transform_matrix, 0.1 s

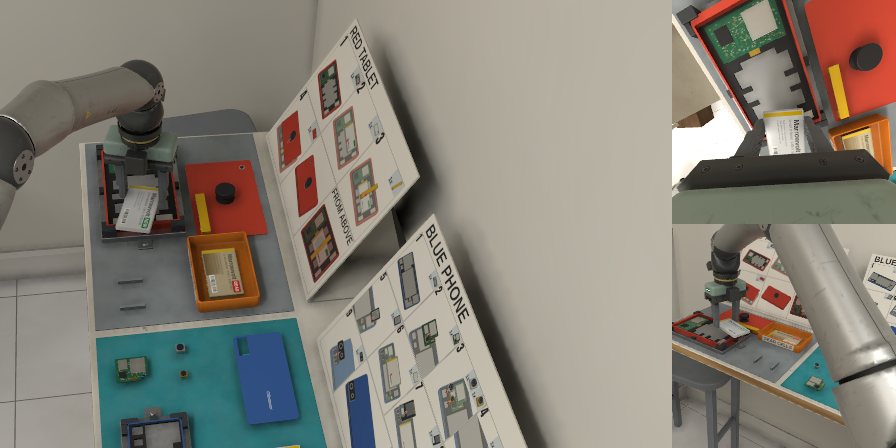R 590 -350 931, 0 0 -100, -29 -96 -1, 55. Base. Camera -677 -301 2106, 68 -21 -70, -21 -97 9
matrix: 0.957 -0.290 0.002 0.590 -0.290 -0.957 0.005 -0.350 0.000 -0.005 -1.000 0.931; gripper: 0.055
base: 0.000 0.000 0.000

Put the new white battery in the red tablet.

matrix: 0.996 -0.093 0.003 0.641 -0.093 -0.996 -0.003 -0.347 0.003 0.003 -1.000 0.926; gripper: 0.045
